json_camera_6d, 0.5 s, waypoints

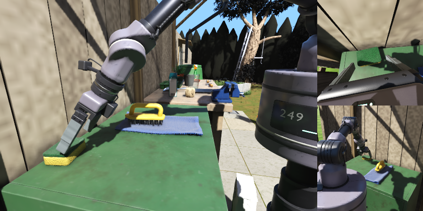R -219 82 437, -56 78 26, 8 -27 96, 110. Camera 251, -1 -96 -26
{"arm": {"position": [-0.219, 0.082, 0.437], "rotation": [-0.822, -0.563, -0.090, 0.077, -0.265, 0.961], "gripper": 0.110}}

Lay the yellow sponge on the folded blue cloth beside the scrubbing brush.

{"arm": {"position": [-0.233, 0.099, 0.440], "rotation": [-0.821, -0.564, -0.091, 0.076, -0.265, 0.961], "gripper": 0.110}}
